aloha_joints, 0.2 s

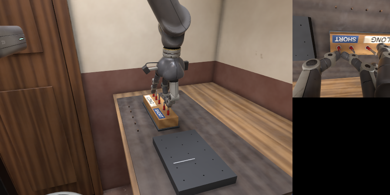R joints 18 55 16 94 -22 39 -97, 637 -20 120, 0 12 -99, 3 99 12, 0, tips 0 -13 175, 30 99 175, 0 9 178, -30 100 175. Torso joints 924. Camera 399 -584 397, 24 89 -40, 96 -27 -3
[0.308, 0.964, 0.287, 1.639, -0.379, 0.677, -1.685, 0.00, 0.000, -0.013, 0.175, 0.030, 0.099, 0.175, 0.000, 0.009, 0.178, -0.030, 0.100, 0.175, 0.924]

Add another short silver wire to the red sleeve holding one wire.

[0.308, 0.975, 0.284, 1.640, -0.378, 0.663, -1.680, 0.02, 0.000, -0.016, 0.175, 0.030, 0.099, 0.175, 0.000, 0.012, 0.178, -0.030, 0.100, 0.175, 0.924]
